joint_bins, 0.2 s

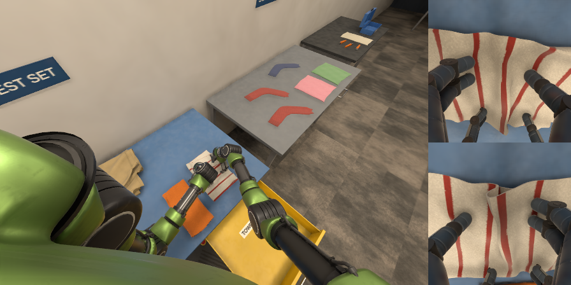R joints -35 28 51 29 -48 141, 534 159 818, -9 4 -99, -47 -88 0, 70, tips 0 -43 146, 12 45 146, -12 42 146. L joints -13 -13 105 -36 -75 -101, 424 201 832, 9 -8 -99, 51 86 -2, 60, tips 0 39 146, 12 -38 147, -12 -38 146. Torso joints 718. Base. Head 20 55. Camera 101 26 1713, 54 20 -82, 34 -94 0

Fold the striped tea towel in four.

128 129 127 128 128 128 159 128 126 128 128 130 128 128 130 128 128 128 128 128 128 128 121 128 128 128 128 128 128 128 128 128 128 128 128 128 128 128
